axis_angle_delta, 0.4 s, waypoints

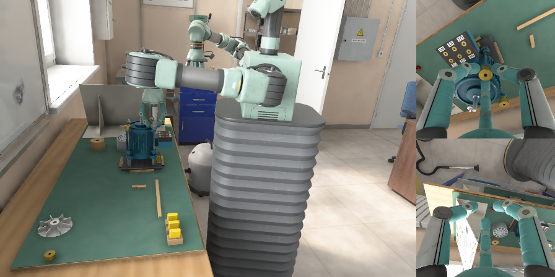R 329 -413 316, 0 1 -100, 5 100 1, 31, tips 0 -23 147, 20 12 146, -20 12 147. L 439 23 198, 0 0 -100, -32 95 0, 24, tips 0 20 146, 17 -10 147, -18 -10 146. Base. Camera 176 1104 576, 4 -93 -36, -100 -7 6

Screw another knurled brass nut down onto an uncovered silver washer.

right rotation: -1.00 -0.03 -0.02 0.1; gripper: 3.1; thumb: 0.0 0.0 0.0; index: -0.1 0.0 0.0; middle: 0.0 0.0 0.0
left position: 0.0 0.0 0.0; rotation: -0.01 -0.03 1.00 4.4; gripper: 0.5; thumb: 0.0 -0.7 -0.2; index: -1.0 0.5 -0.4; middle: 0.8 0.5 -0.4
base: 0.0 0.0 0.0
